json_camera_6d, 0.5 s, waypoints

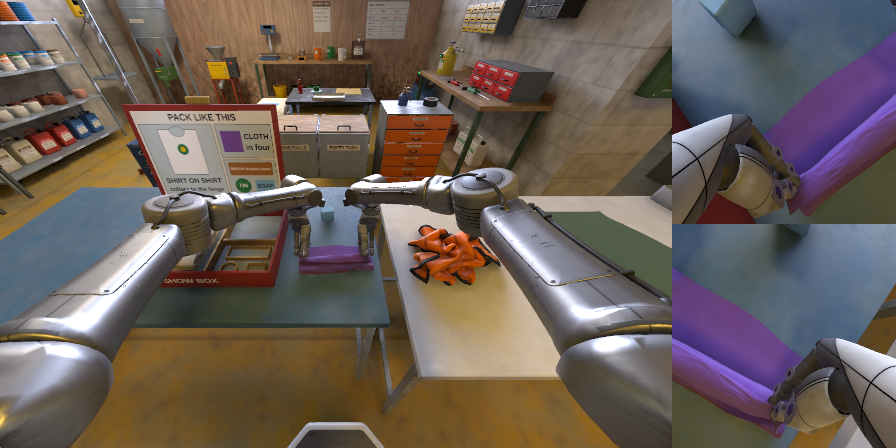R 101 101 795, 0 99 -13, 0 13 99, 0, tips 18 45 135, 27 57 136, 5 55 135, -12 52 131. L -114 105 791, -1 99 -13, 0 -13 -99, 0, tips 18 -46 132, 26 -52 135, 5 -51 135, -12 -51 131. Base. Head 0 42. Camera 650, 0 -74 -67
{"right": {"position": [0.101, 0.101, 0.795], "rotation": [-1.000, -0.002, 0.003, 0.003, 0.126, 0.992], "gripper": 0.000, "thumb": [0.018, 0.045, 0.135], "index": [0.027, 0.057, 0.136], "middle": [0.005, 0.055, 0.135], "ring": [-0.012, 0.052, 0.131]}, "left": {"position": [-0.114, 0.105, 0.791], "rotation": [1.000, 0.006, 0.001, 0.002, -0.132, -0.991], "gripper": 0.000, "thumb": [0.018, -0.046, 0.132], "index": [0.026, -0.052, 0.135], "middle": [0.005, -0.051, 0.135], "ring": [-0.012, -0.051, 0.131]}, "base": [0.000, 0.000, 0.000], "head": [-0.002, 0.733]}

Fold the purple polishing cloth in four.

{"right": {"position": [0.102, 0.101, 0.794], "rotation": [-1.000, -0.003, 0.003, 0.003, 0.128, 0.992], "gripper": 0.000, "thumb": [0.023, 0.085, 0.113], "index": [0.019, 0.033, 0.124], "middle": [0.005, 0.045, 0.129], "ring": [-0.012, 0.052, 0.131]}, "left": {"position": [-0.114, 0.104, 0.789], "rotation": [1.000, 0.006, 0.001, 0.001, -0.133, -0.991], "gripper": 0.000, "thumb": [0.022, -0.077, 0.115], "index": [0.019, -0.030, 0.124], "middle": [0.005, -0.039, 0.128], "ring": [-0.012, -0.051, 0.131]}, "base": [0.000, 0.000, 0.000], "head": [-0.002, 0.733]}
